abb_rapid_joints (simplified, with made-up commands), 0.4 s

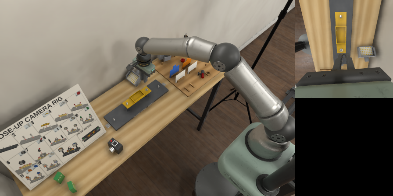R joints -19 46 -6 70 5 64 -83, 656 176 161, 0 0 -100, 99 10 0, 14. Torso joints 577. Base. Camera 85 679 1060, 42 -39 -82, -67 -74 1
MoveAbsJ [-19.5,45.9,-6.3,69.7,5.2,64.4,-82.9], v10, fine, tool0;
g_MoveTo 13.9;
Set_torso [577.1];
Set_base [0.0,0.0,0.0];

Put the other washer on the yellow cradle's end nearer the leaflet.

MoveAbsJ [-28.6,51.2,-10.3,63.4,8.6,66.4,-54.5], v300, fine, tool0;
g_MoveTo 6.8;
Set_base [0.0,-0.1,0.0];
